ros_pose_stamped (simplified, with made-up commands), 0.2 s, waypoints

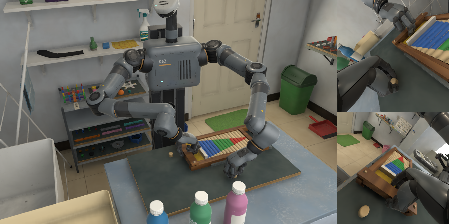R 507 -48 930, -3 3 -100, -13 99 3, 30, tips 16 23 123, 26 70 124, 6 70 124, -14 43 57. L 668 107 916, 0 0 -100, 1 100 0, 15, tips 16 -31 124, 25 -62 125, 6 -62 125, -13 -40 67. Base. Camera 1466 -337 1748, -84 18 -52, 23 97 -2
right_pose: {position: {x: 0.5075, y: -0.0478, z: 0.9300}, orientation: {x: 0.066, y: -0.998, z: -0.015, w: 0.016}}
right_gripper: {position: 0.0302}
right_thumb: {thumb_x: 0.0163, thumb_y: 0.0231, thumb_z: 0.1234}
right_index: {index_x: 0.0256, index_y: 0.0698, index_z: 0.1244}
right_middle: {middle_x: 0.0056, middle_y: 0.0697, middle_z: 0.1239}
right_ring: {ring_x: -0.0135, ring_y: 0.0427, ring_z: 0.0565}
left_pose: {position: {x: 0.6677, y: 0.1071, z: 0.9156}, orientation: {x: 0.005, y: 1.000, z: -0.002, w: 0.001}}
left_gripper: {position: 0.0146}
left_thumb: {thumb_x: 0.0163, thumb_y: -0.0312, thumb_z: 0.1238}
left_index: {index_x: 0.0249, index_y: -0.0624, index_z: 0.1248}
left_middle: {middle_x: 0.0056, middle_y: -0.0622, middle_z: 0.1249}
left_ring: {ring_x: -0.0131, ring_y: -0.0402, ring_z: 0.0667}
base: {forward: 0.0000, left: 0.0000, turn_left: 0.000}

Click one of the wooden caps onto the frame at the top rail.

right_pose: {position: {x: 0.4952, y: -0.0732, z: 0.9558}, orientation: {x: -0.057, y: -0.998, z: -0.007, w: 0.010}}
right_gripper: {position: 0.0379}
right_thumb: {thumb_x: 0.0164, thumb_y: 0.0194, thumb_z: 0.1234}
right_index: {index_x: 0.0257, index_y: 0.0736, index_z: 0.1244}
right_middle: {middle_x: 0.0056, middle_y: 0.0738, middle_z: 0.1239}
right_ring: {ring_x: -0.0135, ring_y: 0.0422, ring_z: 0.0585}
left_pose: {position: {x: 0.6678, y: 0.1072, z: 0.9173}, orientation: {x: 0.005, y: 1.000, z: -0.002, w: 0.001}}
left_gripper: {position: 0.0000}
left_thumb: {thumb_x: 0.0173, thumb_y: -0.0382, thumb_z: 0.1217}
left_index: {index_x: 0.0250, index_y: -0.0595, index_z: 0.1236}
left_middle: {middle_x: 0.0056, middle_y: -0.0587, middle_z: 0.1230}
left_ring: {ring_x: -0.0131, ring_y: -0.0402, ring_z: 0.0619}
base: {forward: 0.0000, left: 0.0000, turn_left: -0.001}
